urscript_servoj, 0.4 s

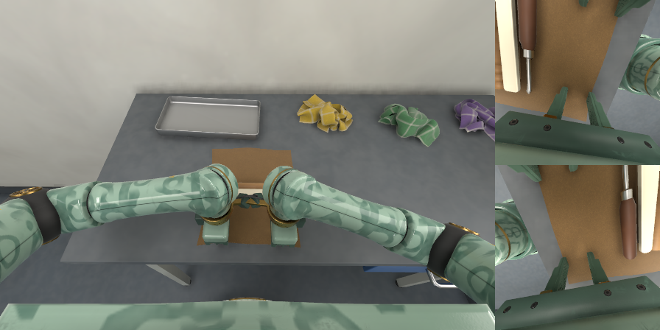R joints 37 24 -68 119 90 -134 38, 299 -73 875, 0 -1 -100, 100 -2 0, 36. L joints 50 25 -82 117 89 -119 35, 303 62 874, 0 0 -100, -100 2 0, 37. Torso joints 393. Base. Head 0 55. Camera 120 0 1419, 57 0 -82, 0 -100 0
servoj([0.6391, 0.4171, -1.1851, 2.0714, 1.5697, -2.3456, 0.6625]) # right
rq_move(171) # right
servoj([0.8705, 0.4393, -1.4240, 2.0366, 1.5573, -2.0746, 0.6124]) # left
rq_move(170) # left
set_torso([0.393])
set_base([0.000, 0.000, 0.0000])
set_head([0.0004, 0.9605])

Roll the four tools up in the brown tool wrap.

servoj([0.6283, 0.4148, -1.1805, 2.0578, 1.5478, -2.3306, 0.6384]) # right
servoj([0.8607, 0.4389, -1.4239, 2.0267, 1.5408, -2.0633, 0.5898]) # left
rq_move(179) # left
set_base([0.000, 0.000, -0.0003])
